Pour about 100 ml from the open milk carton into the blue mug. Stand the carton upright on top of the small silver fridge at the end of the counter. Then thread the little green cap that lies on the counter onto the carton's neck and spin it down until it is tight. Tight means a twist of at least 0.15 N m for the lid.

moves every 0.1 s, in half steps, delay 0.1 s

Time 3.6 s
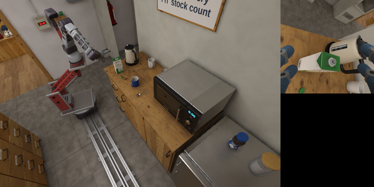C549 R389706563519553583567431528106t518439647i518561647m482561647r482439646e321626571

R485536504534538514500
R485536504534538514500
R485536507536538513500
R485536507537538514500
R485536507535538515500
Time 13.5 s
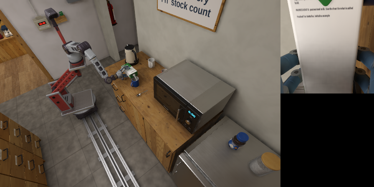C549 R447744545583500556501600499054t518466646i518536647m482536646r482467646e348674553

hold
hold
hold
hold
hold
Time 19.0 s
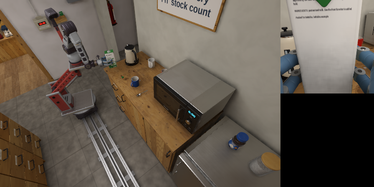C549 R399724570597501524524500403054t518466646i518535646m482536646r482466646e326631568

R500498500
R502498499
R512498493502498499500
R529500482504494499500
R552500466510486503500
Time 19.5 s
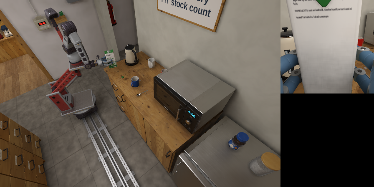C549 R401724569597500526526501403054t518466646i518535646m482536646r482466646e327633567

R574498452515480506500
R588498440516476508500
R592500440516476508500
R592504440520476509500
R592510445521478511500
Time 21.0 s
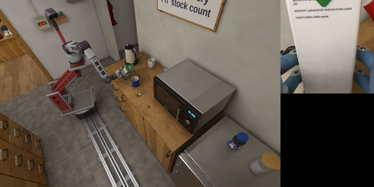C549 R445746547583500556540570441054t518466646i518535646m482536647r482466646e348675553

R508498488533500522500
R508498488532502521500
R507498489530502522500
R505498491530500522500
R500496497532500521500
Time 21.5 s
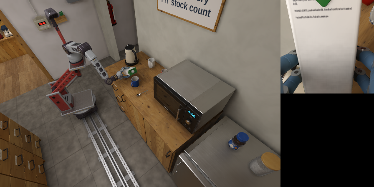C549 R447746544583500556524590465054t518466646i518535646m482536647r482466646e348677552

R497498502533500522500
R497492505532500521500
R498488504532500521500
R500484503528500519500
R500482500524500517500
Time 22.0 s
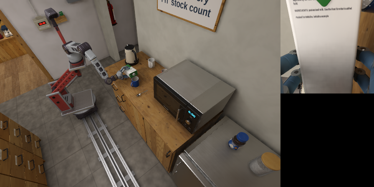C549 R447745545583499556506600492054t518466646i518535646m482536647r482466646e348675553

R500488500513500510500
R500494500505500503500
hold
hold
hold
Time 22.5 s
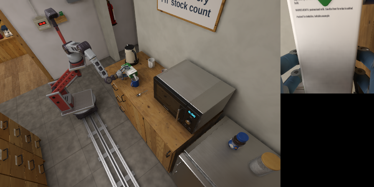C549 R447743545583500556500600501054t518466646i518535647m482536647r482466646e348674553

R500500500496500498500
R500506500489500493500
R500512500482500486500
R499514498475500481500
R500510497471500480500
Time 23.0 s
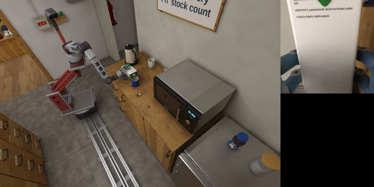C549 R447745545583500556506599492054t518466646i518535647m482536647r482466646e348676552

R502504496468500479500
R505500496468500479500
R500498500468500479500
R495500507470500478500
R493498511470500478500
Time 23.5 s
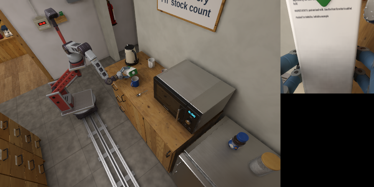C549 R447746544583500556524590464054t518466646i518535647m482536647r482466646e348677552

R493498511471500480500
R492496512471500480500
R489496511471500480500
R486480508468500479500
R482462504468500479500
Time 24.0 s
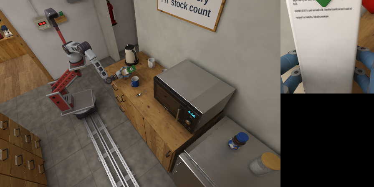C549 R445746547583499556540571442054t518466646i518535646m482536647r482466646e348673553

R480448501470500478500
R477444500471498480500
R473442501469500481500
R467442503469502481500
R454450516469506481500
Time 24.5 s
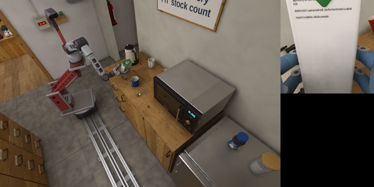C549 R439733548583500555550543425054t518466646i518535646m482536647r482466646e342659555

R440458527471510482500
R425468541473516485500
R413480551476520489500
R406490559480522491500
R408496560483524491500
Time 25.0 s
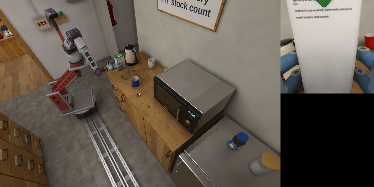C549 R418725558591501541541514410054t518466646i518535646m482536647r482466646e331640563

R411498558484524492500
R415498554484522492500
R435498541488514494500
R460500527492508496500
R482500512496504498500
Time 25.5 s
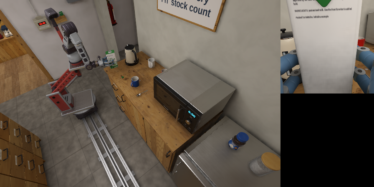C549 R400724569597500526526501403054t518466646i518535646m482536647r482466646e326632567

hold
hold
hold
B500499500
B501496500
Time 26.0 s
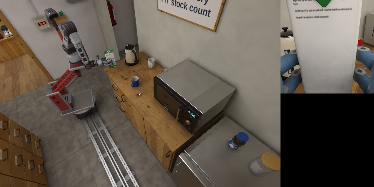C549 R399725570597500524524500403054t518466646i518535646m482536647r482466646e326632567

B503492500
B504488500
B504483500
R500498500 B505479500
B507476500
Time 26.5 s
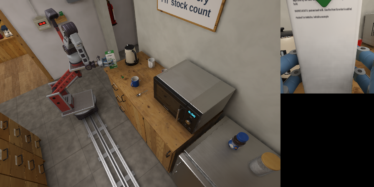C549 R402725565597500525525500403054t518466646i518535646m482536647r482466646e330632561

B508472500
B508468500
B510464500
B511460500
B511457500
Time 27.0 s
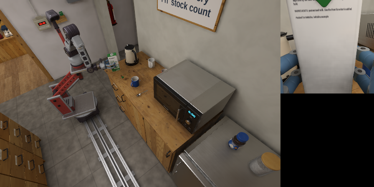C549 R413725550597500525525500403054t518466646i518535646m482536647r482466646e340632547

B513453500
B514450501
B514447500
B515444500
B516442500
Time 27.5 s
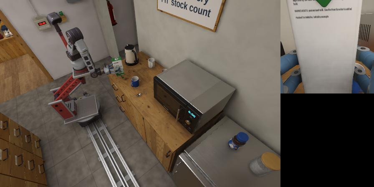C549 R427725530597500525525500403054t518466646i518535646m482536647r482466646e356632524

B517439500
B517436500
B518433500
B519432500
B519431500
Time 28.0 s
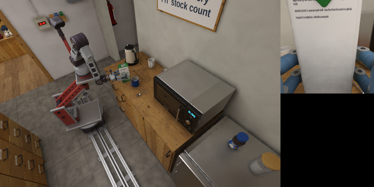C549 R446725501597500525525500403054t518466646i518535646m482536647r482466646e375632495

B519429500
B519427500
B520426501
B521425501
B520424500
